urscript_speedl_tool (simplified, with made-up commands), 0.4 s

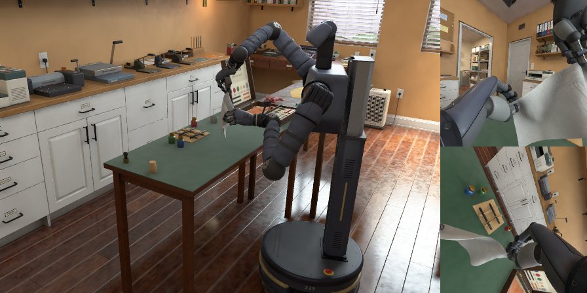R 41 465 1957, 22 91 36, -95 11 29, 0, tips 13 38 124, 24 47 125, 7 48 126, -10 42 56, -22 42 51. L 46 575 1820, -73 47 50, 68 60 42, 0, tips 16 -42 123, 22 -56 125, 8 -53 124, -10 -43 56, -22 -42 51. Base. Camera 1510, 1 37 93, 100 -3 0

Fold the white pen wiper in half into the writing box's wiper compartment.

right: speedl(in_tool([0.012, 0.040, 0.023, -0.26, 0.19, -0.37]), a=5)
right: rq_move(255)
right: set_thumb([0.000, 0.000, 0.000])
right: set_index([0.000, 0.000, 0.000])
right: set_middle([0.000, 0.000, 0.000])
right: set_ring([0.000, 0.000, 0.000])
right: set_little([0.000, 0.000, 0.000])
left: speedl(in_tool([-0.008, -0.034, -0.001, -0.32, -0.22, 0.13]), a=5)
left: rq_move(254)
left: set_thumb([0.000, 0.000, 0.000])
left: set_index([0.000, 0.000, 0.000])
left: set_middle([0.000, 0.000, 0.000])
left: set_ring([0.000, 0.000, 0.000])
left: set_little([0.000, 0.000, 0.000])
set_base([0.000, 0.000, 0.000])
